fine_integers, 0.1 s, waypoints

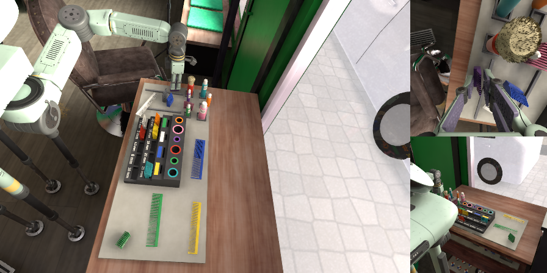R 629 361 53, 0 0 -100, 24 -97 0, 19. Base. Camera 683 -438 798, 11 57 -81, 99 4 16
62927,36097,5342,31165,3801,-29,1929,0,0,0

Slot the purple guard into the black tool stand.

62911,36124,5380,31216,3715,-57,631,7,-36,-2
